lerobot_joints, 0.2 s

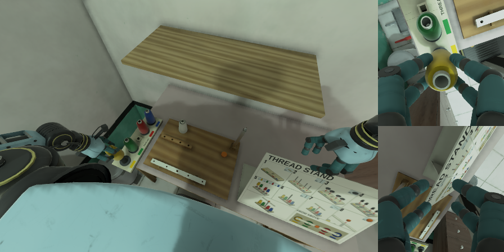R joints 79 82 -74 130 -88 95 24, 360 -300 335, 0 -1 -100, -91 -41 0, 29, tips 19 -23 131, 19 23 131, -19 23 131, -19 -23 131. L joints 67 126 -112 136 -107 37 -102, 226 412 174, 25 -12 -96, -40 -92 1, 21, tips 19 19 130, 19 -18 131, -19 -22 131, -19 22 131. Torso joints 845. Base. Head 18 58. Camera 117 22 731, 50 16 -85, 31 -95 0
{"right_j1.pos": 79.1, "right_j2.pos": 82.1, "right_j3.pos": -74.2, "right_j4.pos": 130.1, "right_j5.pos": -88.2, "right_j6.pos": 95.2, "right_j7.pos": 23.6, "right_grip.pos": 26, "right_thumb_x.pos": 18.6, "right_thumb_y.pos": -23.1, "right_thumb_z.pos": 131.1, "right_index_x.pos": 18.6, "right_index_y.pos": 22.5, "right_index_z.pos": 130.8, "right_middle_x.pos": -18.6, "right_middle_y.pos": 23.0, "right_middle_z.pos": 131.1, "right_ring_x.pos": -18.6, "right_ring_y.pos": -22.6, "right_ring_z.pos": 130.9, "left_j1.pos": 66.8, "left_j2.pos": 126.4, "left_j3.pos": -111.7, "left_j4.pos": 136.5, "left_j5.pos": -107.3, "left_j6.pos": 37.1, "left_j7.pos": -102.1, "left_grip.pos": 19, "left_thumb_x.pos": 18.9, "left_thumb_y.pos": 18.7, "left_thumb_z.pos": 130.5, "left_index_x.pos": 18.6, "left_index_y.pos": -18.4, "left_index_z.pos": 130.7, "left_middle_x.pos": -18.6, "left_middle_y.pos": -21.7, "left_middle_z.pos": 130.9, "left_ring_x.pos": -18.6, "left_ring_y.pos": 22.3, "left_ring_z.pos": 130.8, "t1.pos": 845.1, "forward.pos": 0.0, "left.pos": 0.0, "turn_left.pos": 0.0, "pan.pos": 17.9, "tilt.pos": 57.9}

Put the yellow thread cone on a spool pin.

{"right_j1.pos": 79.1, "right_j2.pos": 82.1, "right_j3.pos": -74.2, "right_j4.pos": 130.1, "right_j5.pos": -88.2, "right_j6.pos": 95.2, "right_j7.pos": 23.6, "right_grip.pos": 27, "right_thumb_x.pos": 18.6, "right_thumb_y.pos": -22.9, "right_thumb_z.pos": 131.0, "right_index_x.pos": 18.6, "right_index_y.pos": 22.9, "right_index_z.pos": 130.9, "right_middle_x.pos": -18.6, "right_middle_y.pos": 23.0, "right_middle_z.pos": 130.7, "right_ring_x.pos": -18.6, "right_ring_y.pos": -22.3, "right_ring_z.pos": 130.7, "left_j1.pos": 67.0, "left_j2.pos": 124.1, "left_j3.pos": -111.7, "left_j4.pos": 136.1, "left_j5.pos": -110.2, "left_j6.pos": 38.9, "left_j7.pos": -98.3, "left_grip.pos": 5, "left_thumb_x.pos": 18.2, "left_thumb_y.pos": 13.9, "left_thumb_z.pos": 129.1, "left_index_x.pos": 19.6, "left_index_y.pos": -9.3, "left_index_z.pos": 128.3, "left_middle_x.pos": -17.6, "left_middle_y.pos": -9.6, "left_middle_z.pos": 127.7, "left_ring_x.pos": -17.6, "left_ring_y.pos": 10.0, "left_ring_z.pos": 126.8, "t1.pos": 845.1, "forward.pos": 0.0, "left.pos": -0.1, "turn_left.pos": 0.0, "pan.pos": 17.8, "tilt.pos": 57.9}
